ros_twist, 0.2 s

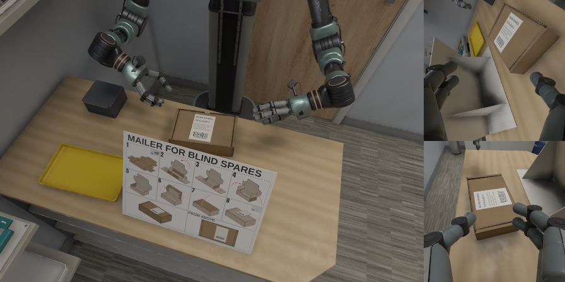R 496 -146 179, 21 83 -51, 98 -18 11, 51, tips 0 -35 146, 12 33 147, -12 34 147. L 534 188 186, 22 -86 -47, -44 34 -83, 103, tips 0 60 145, 12 -59 147, -12 -60 147. Base. Camera 1099 123 905, -53 -9 -84, -19 98 1

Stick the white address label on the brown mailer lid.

right_twist: {linear: {x: -0.063, y: -0.126, z: 0.060}, angular: {x: 0.02, y: 0.27, z: -0.61}}
right_gripper: {position: 0.062}
right_thumb: {thumb_x: 0.000, thumb_y: -0.023, thumb_z: 0.000}
right_index: {index_x: 0.000, index_y: 0.024, index_z: 0.000}
right_middle: {middle_x: 0.000, middle_y: 0.022, middle_z: 0.000}
left_twist: {linear: {x: 0.000, y: 0.000, z: 0.000}, angular: {x: 0.00, y: 0.00, z: 0.00}}
left_gripper: {position: 0.103}
left_thumb: {thumb_x: 0.000, thumb_y: 0.000, thumb_z: 0.000}
left_index: {index_x: 0.000, index_y: 0.000, index_z: 0.000}
left_middle: {middle_x: 0.000, middle_y: 0.000, middle_z: 0.000}
cmd_vel: {linear: {x: 0.000, y: 0.000}, angular: {z: 0.00}}
